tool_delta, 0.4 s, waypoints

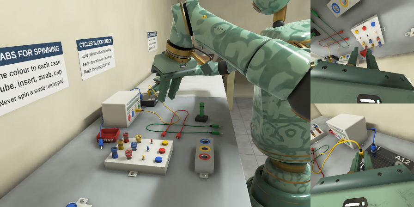R -39 322 1152, -73 40 -54, -60 -1 80, 12. L 23 176 584, -24 92 32, -80 0 -59, 25. Base. Camera 397, -2 32 95, 100 5 0

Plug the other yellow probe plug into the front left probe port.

R490500505500500500488 L500500500 B500500500
